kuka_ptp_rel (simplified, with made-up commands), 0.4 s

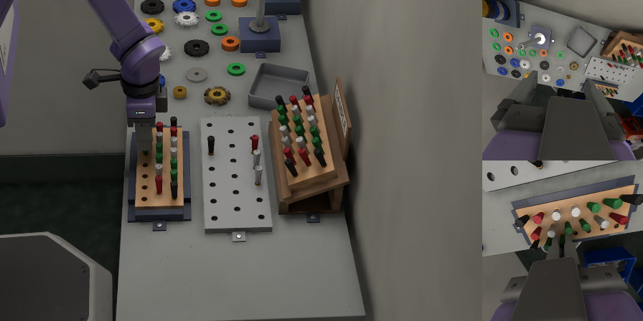R joints 154 -8 23 129 -3 -28 44, 361 -113 65, 0 -1 -100, -6 -100 1, 12. L joints 139 2 21 53 19 -107 50, 603 160 337, 0 0 -100, 0 -100 0, 94. Torso joints 688. Base. Camera 377 -1230 1082, 11 71 -69, 99 -12 3

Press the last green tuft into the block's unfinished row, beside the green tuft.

R: PTP_REL {A1 0.14, A2 -0.03, A3 0.06, A4 0.05, A5 0.06, A6 -0.10, A7 0.09}
R: GRIP(22.1)
